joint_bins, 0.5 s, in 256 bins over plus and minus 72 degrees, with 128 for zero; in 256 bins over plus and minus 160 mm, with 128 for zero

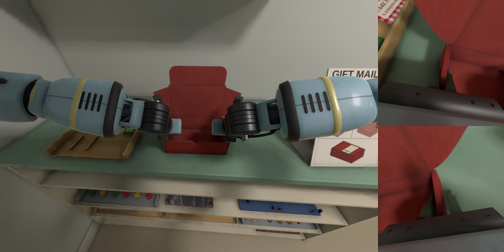R joints 146 26 -121 109 -119 60 -85, 602 -110 28, 63 1 -78, 1 -100 -1, 29. L joints 141 26 -116 109 59 -66 94, 600 100 27, 63 1 -77, 1 -100 0, 9. Torso joints 330. Base. Camera 222 4 380, 76 4 -65, 5 -100 0

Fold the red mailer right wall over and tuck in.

128 128 128 128 128 128 128 68 128 128 128 128 128 128 128 69 128 128 128 128
